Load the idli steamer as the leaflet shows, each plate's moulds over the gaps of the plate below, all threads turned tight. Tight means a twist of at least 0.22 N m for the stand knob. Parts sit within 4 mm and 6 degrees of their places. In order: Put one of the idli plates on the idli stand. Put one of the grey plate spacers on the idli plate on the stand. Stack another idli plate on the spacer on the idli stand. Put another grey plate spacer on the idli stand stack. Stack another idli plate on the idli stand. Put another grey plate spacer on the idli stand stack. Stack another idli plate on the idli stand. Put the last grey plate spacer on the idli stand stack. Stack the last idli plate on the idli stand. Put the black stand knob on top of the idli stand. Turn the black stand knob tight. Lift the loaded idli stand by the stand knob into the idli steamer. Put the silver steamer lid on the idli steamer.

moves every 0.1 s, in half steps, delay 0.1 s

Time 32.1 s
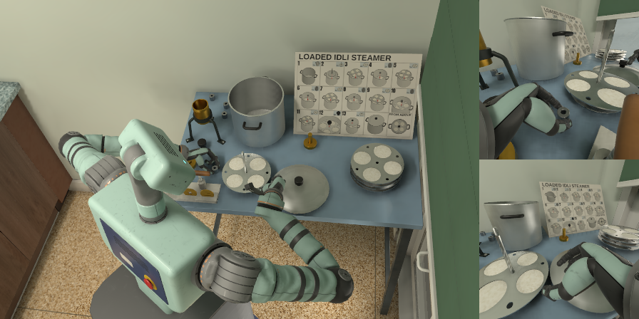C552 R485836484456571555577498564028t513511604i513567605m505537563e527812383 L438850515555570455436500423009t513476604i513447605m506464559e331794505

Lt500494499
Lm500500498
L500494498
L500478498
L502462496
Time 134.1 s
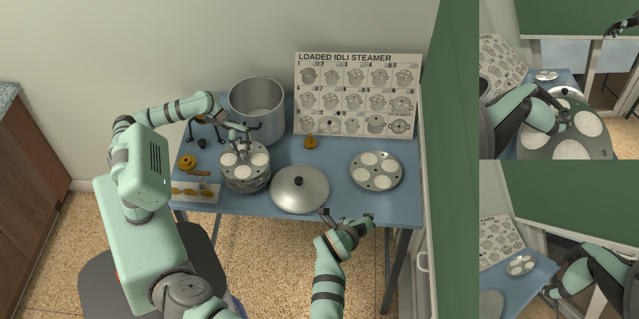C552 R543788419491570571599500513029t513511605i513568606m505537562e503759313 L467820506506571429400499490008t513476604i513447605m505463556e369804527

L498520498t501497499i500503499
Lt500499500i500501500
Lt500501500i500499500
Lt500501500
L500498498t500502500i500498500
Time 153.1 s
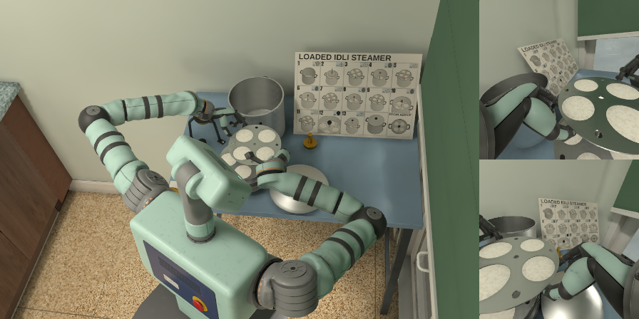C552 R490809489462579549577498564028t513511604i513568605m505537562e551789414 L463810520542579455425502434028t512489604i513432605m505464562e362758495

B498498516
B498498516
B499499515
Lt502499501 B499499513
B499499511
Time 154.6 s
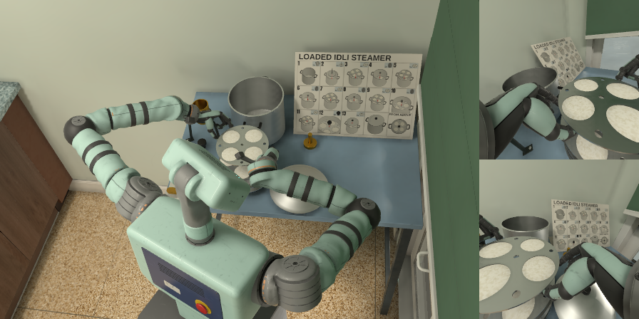C552 R482809490458579546572498569028t513511604i513568605m505537562e549789420 L453810519545579458430502428028t513489604i513432605m505464562e354758487

R498516498i500500501e492528494 L498516498
R498520498e490532493 L498520498
R498520498i500499501e492530492 L500520498
R498520498 L500518498
R498518496 L500518496
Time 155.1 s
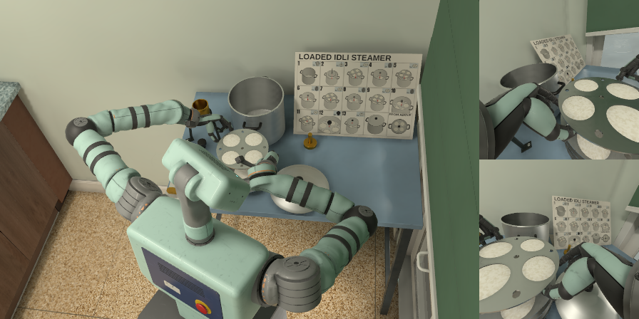C552 R481816490458579545572498569028t513511604i512568606m505537562e547796418 L452816520545579458430502428028t513489604i513432605m505464562e355761487

R500516496 L500516496t502500500i500501500
R500514496e492524492 L500514496t501501501
R500516498e489530489 L500514498
R500516498e489526489 L500516498
R500514496i501499499 L502514496t501499500
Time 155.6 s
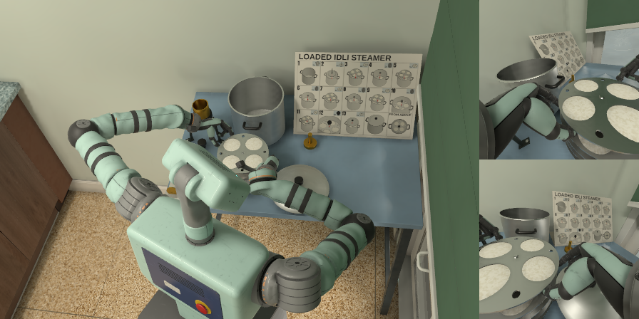C552 R481821490458579545572498569028t513511604i512568606m505537562e545802415 L452821520545579458430502428029t513490605i513433605m505464562e355764488

R500512496 L502510496i500500501
R502506496500502500500t500500501 L500504498
R504500494i501500500 L496500500i500499500
R506496494t499500500i500501501 L494498502t499500500
R508494492t500500499 L494496504
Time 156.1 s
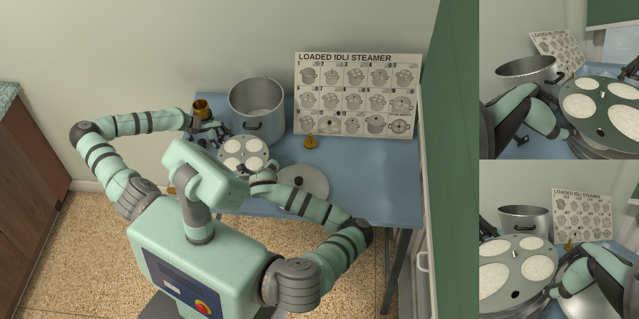C552 R482823490459579546573498569028t513511605i513567605m505537562e545804414 L452823520545579458430502429029t514489605i513432606m505464562e355765488

R509494489 L494492504
R509494487 L492492504
L494494502
R502496496
hold
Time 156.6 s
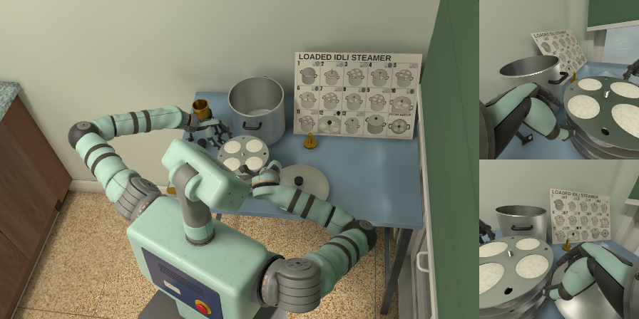C552 R483822488459579546573498569028t513511604i513568606m505537562e546804413 L450822522545579458430502429029t513489605i513432606m505464562e355765488

hold
R507484490 L494482504
R513470483 L489468511
R511462485e514482501 L489460509
R507460490e510478507 L492460504
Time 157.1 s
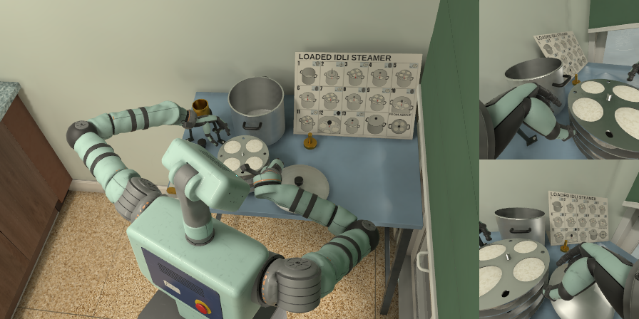C552 R485817486459579546573498569028t513511604i513568606m505537562e548802412 L448817524545579458430502428029t513489605i513432606m505464562e354762487

R504474494 L496474500
L500490498
R500496498
hold
hold
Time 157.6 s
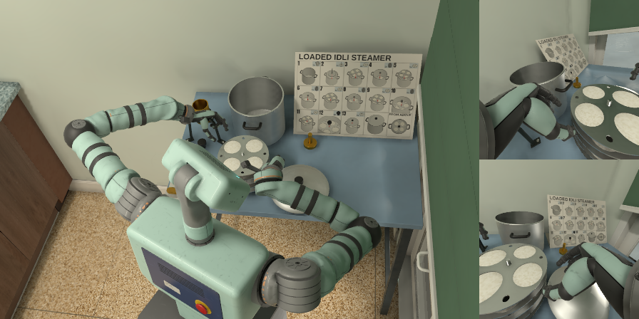C552 R486814486459579546573498569028t513511604i513568606m505537562e549800413 L448815525545579458430502428029t513489605i513432606m505464562e353761486

hold
L502496496
hold
hold
hold
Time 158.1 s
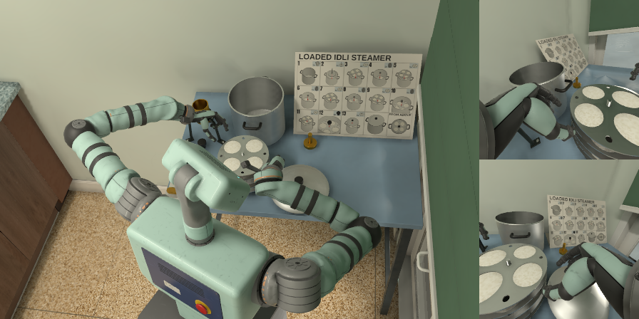C552 R486814486459579546573498569028t513511604i513568606m505537562e549800413 L448814524545579458430502428029t513489605i513432606m505464562e353761486

hold
R502498498 L500498496
Re500492492 Le504500504
Re499484488 Le506496504
R500498496e497478484 Le506496504
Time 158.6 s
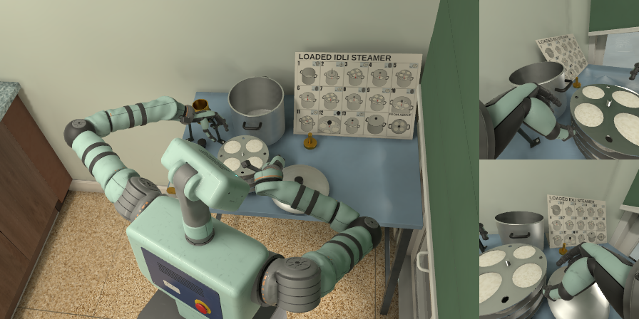C552 R486814486459579546573498569028t513511604i513568606m505537562e549798412 L448814524545579458430502428029t513489605i513432606m505464562e354760486

Re497478484 L500500496e506498504
Re497474484 Le508496504
Re495474482 Le508494504
Re495470482 Le508492502
R500500496e495468482 Le508492502
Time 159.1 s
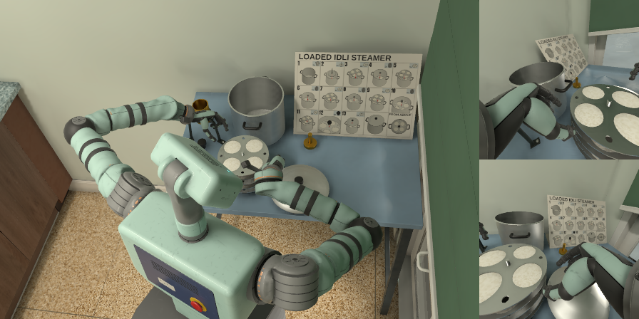C552 R486814486459579546573498569028t513511604i513568606m505537562e548791407 L448814524545579458430502429029t513489605i513432606m505464562e355758486

Re493468484 Le510492499
R500498496e493468484 Le510492499
Re491468487 Le510492499
Re491468487 Le510492499
Re491468489 Le512492497
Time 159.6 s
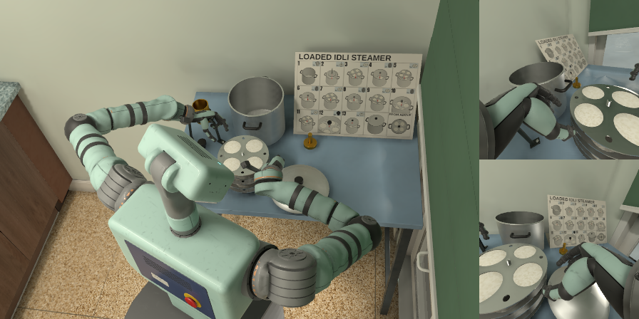C552 R486814486459579546573498569028t513511604i513568606m505537562e546783403 L448815524545579458430502429029t513489605i513432606m505464562e357755486

Re491470489 Le512492497
Re491474490 Le510492497
R502496496e494478494 L500496496e508494498
Re496484496 Le508496498
R500496498 L502496498
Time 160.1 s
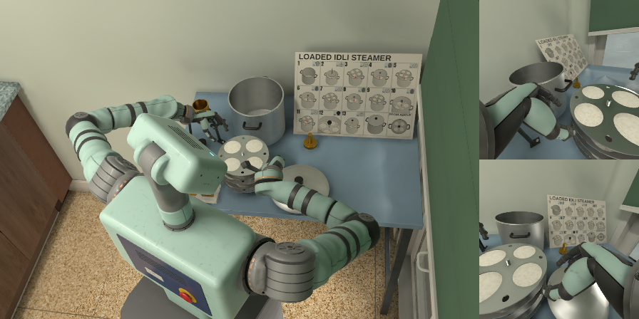C552 R486814485459579546573498569028t513511604i513568606m505537562e544776401 L448815524545579458430502429029t513489605i513432606m505464562e359753485

Re498490500 Le504498500
hold
hold
hold
hold
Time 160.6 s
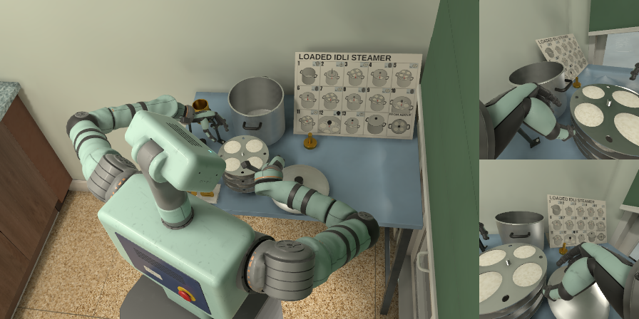C552 R486815486459579546573498569028t513511604i513568606m505537562e543775401 L448815524545579458430502428029t513489605i513432606m505464562e359752485

hold
hold
Lt500501500i500498500m500500502
Lt500507501i501492501m499498515
Lt500515500i503486500m498482533
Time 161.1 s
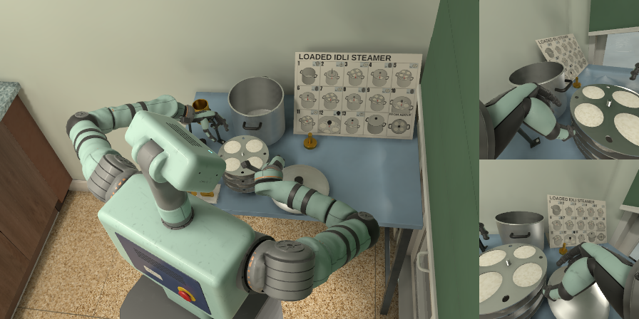C552 R486814486459579546573498569028t513511604i513568606m505537562e543775401 L448815524545579458430502428032t513491605i513429606m505464567e359752485

Lt500518498i505485499m499462538
Lt500514498i502487498m499455527
Li502492498
Lm500480500
Li501499500m500490499
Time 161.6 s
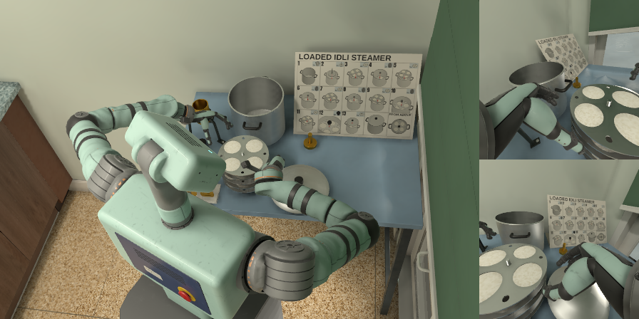C552 R486814486459579546573498569028t513511604i513568606m505537562e543775401 L448815524545579458430502428081t512510603i517411604m503416606e359752485

hold
hold
hold
L500474496t500495501i500502501m500501500
L498454498500498502500t500489501i500507501m500507500
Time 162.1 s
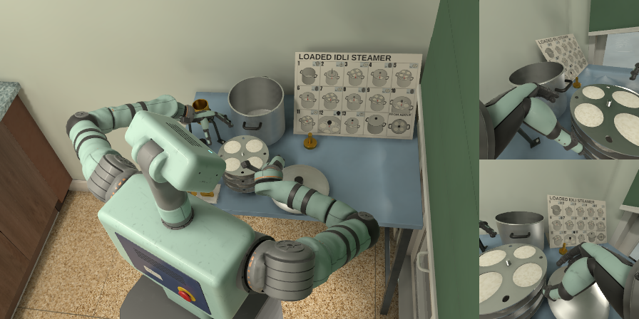C552 R486814486459579546573498569028t513511604i513568606m505537562e543775401 L448813524545579458430502428081t513509604i517411604m503411606e359751485

L494456502498488506500t500485501i500512501m500512500
L490468507494478508500t500488500i500512500m500511500
L489480509495472510500t500496500i500510500m500511500
L487490509495468512500t500497500i500504500m500505500
L485494509493468514500i500503500m500505500
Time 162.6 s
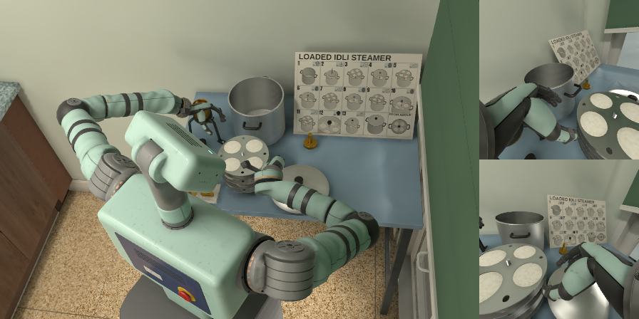C552 R486814486459579546573498569028t513511604i513568606m505537562e543775401 L445806527547581464447494416056t513495605i517427605m503426606e358736486

L485496509493468514500t500494500m500499500e519444513
L486496507493468512500t500499500m500502500
L487494509495468512500t500497500i500502500
L487496509495466514500t500502500i500501500
L487496509495466514500
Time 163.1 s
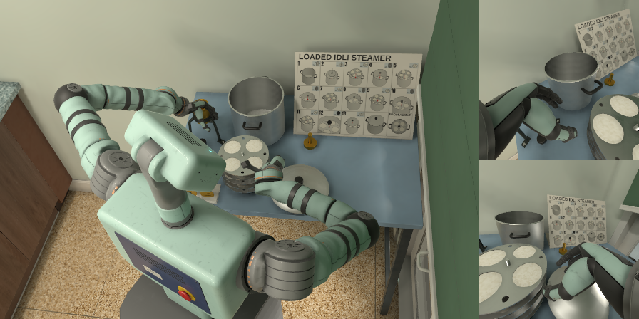C552 R486814486459579546573498569028t513511604i513568606m505537562e543774401 L441806530546585473476483404050t513491605i517429605m503428606e360728488

L487496509495468512500
L487496511495468512500
L487496509493466512500
L489494509493466512500
L489496509495468512500
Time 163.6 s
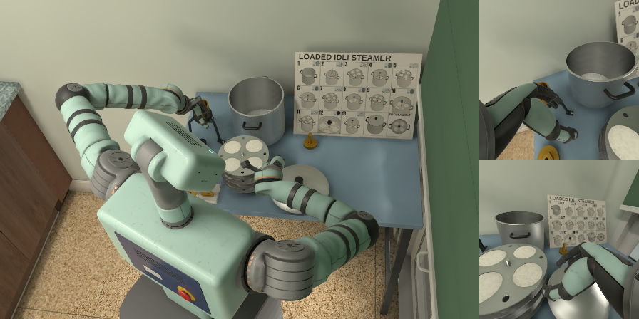C552 R486814486459579546573498569028t513511604i513568606m505537562e543774401 L437806534542589482509476403051t513493605i517429605m503429606e361728489

L487498509495468514500
L487500509493468514500
L487502509493470512500e527498514
L487508509495470512500
L489510509495468514500
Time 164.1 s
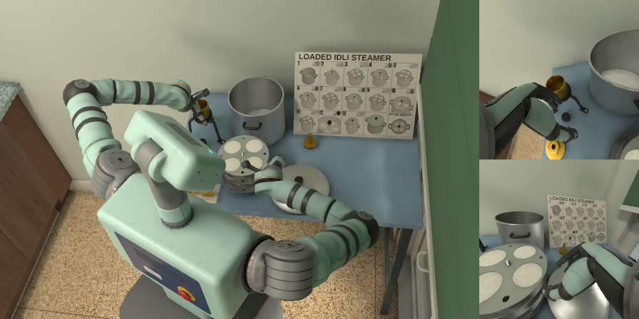C552 R486814486459579546573498569028t513511604i513568606m505537562e543774401 L433808538536593488541473413051t513493605i517429605m503429606e367728492

L489514509495468514500
L489520511495468512500
L487526509495468512500
L487532509495470514500
L489542509495470512500
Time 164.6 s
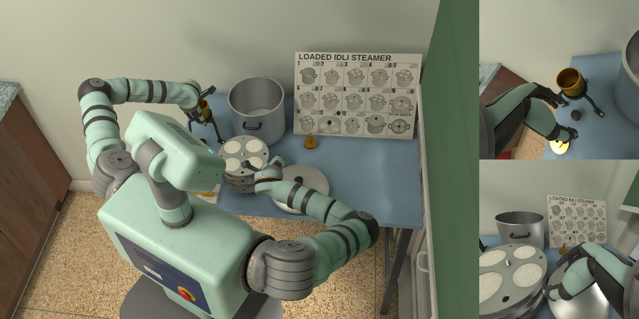C552 R486814486459579546573498569028t513511604i513568606m505537562e543774401 L429815541527596492568475431051t513493605i517429605m503429606e376732495

L489552509495470512500
L489560509495470512500
L489564509495470512500
L488556507495474512500
L492542504496480508500
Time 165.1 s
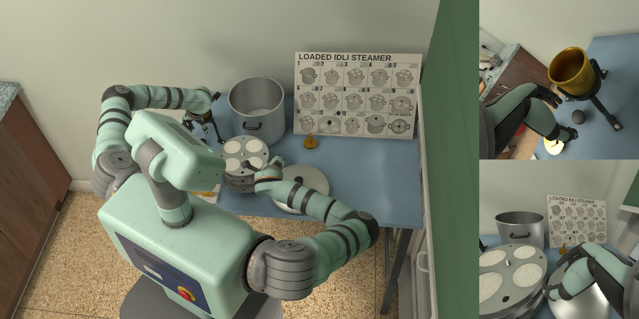C552 R486814486459579546573498569028t513511604i513568606m505537562e543774401 L425832544518598492587481454051t513493605i517429605m503429606e389744497

L496520502500488504500
hold
hold
hold
hold
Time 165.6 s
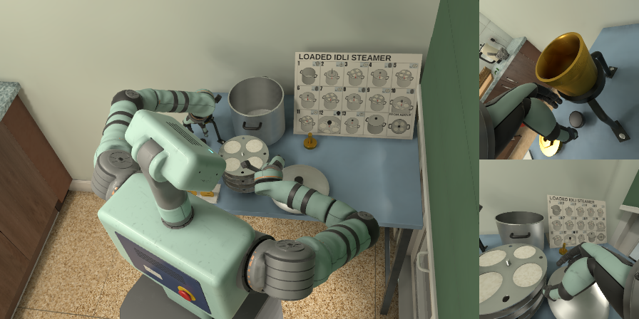C552 R486814486459579546573498569028t513511604i513568606m505537562e543774401 L424835545516598493590482459051t513493605i517429605m503429606e392747497

hold
hold
L502496498
hold
L500496498
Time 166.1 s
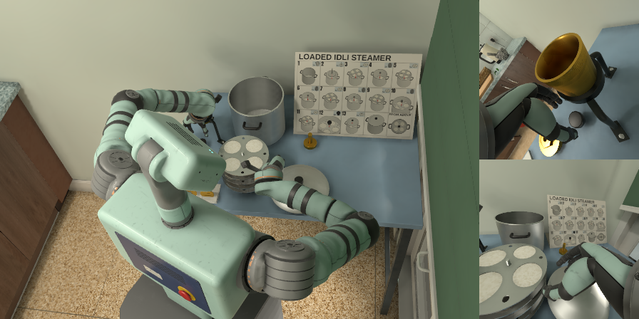C552 R486814486459579546573498569028t513511604i513568606m505537562e543774401 L425835545516598493589482459051t513493605i517429605m503429606e392747497

hold
hold
L502510496
L502524496
L502528496500500500500t500496500i500503500m500502500
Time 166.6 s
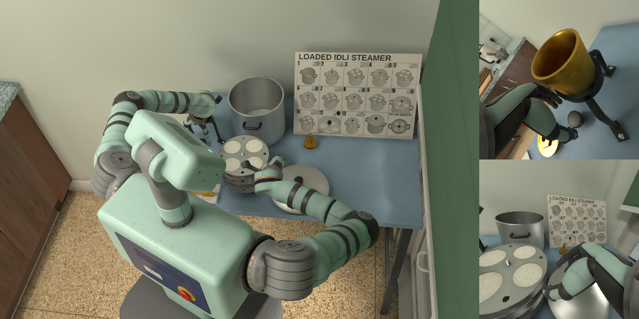C552 R486814486459579546573498569028t513511604i513568606m505537562e543774401 L425838545516598493589482459051t513493605i517429605m503429606e393749497

L504528494t500499500i500502500
L504524496t500496500i500503500
L502518496t501489499i500507499m500505499
L500514496t500499500i500501500m500501500
L502512496t500492499i500505500m500505499
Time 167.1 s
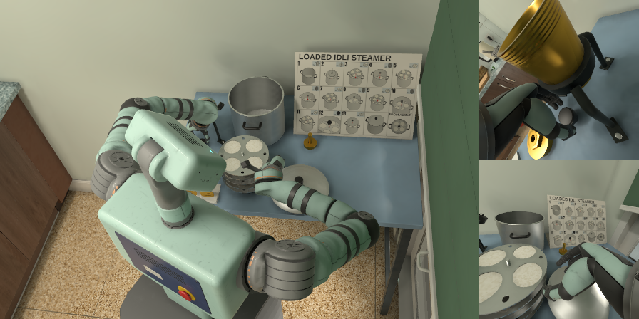C552 R486814486459579546573498569028t513511604i513568606m505537562e543774401 L425846545516598492589482459039t513485604i517435605m503433605e396754496

L502506496t499503500i501498500m500499500
Lm500499500
Li500497500m500499500
Lt500497500i500503500m500503500
Lt500491500i500509500m500509500
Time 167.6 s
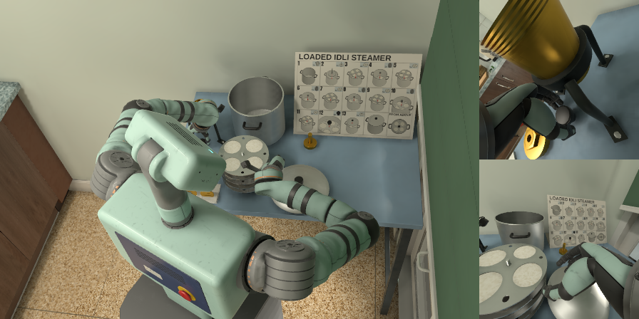C552 R486814486459579546573498569028t513511604i513568606m505537562e543774401 L425847545516598493589482459041t512487604i518434605m503434605e397755495

Lt500488500i500512500m500512500
Lt500489500i500511500m500512500
Lt501497499i500502499m500500499
Lt502486496i499506498m500500498
Lt503477492i499511496m500503497
